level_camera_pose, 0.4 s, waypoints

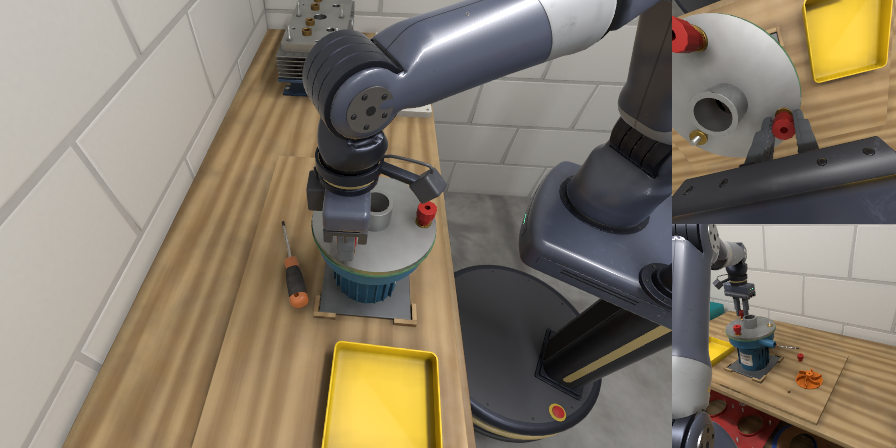R 12 383 272, 0 100 0, -7 0 -100, 25. Base. Camera 596, 0 78 62, 100 0 0
R503596318500600500493500400025 B500500500

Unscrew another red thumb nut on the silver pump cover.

R503596318499600500578501438000
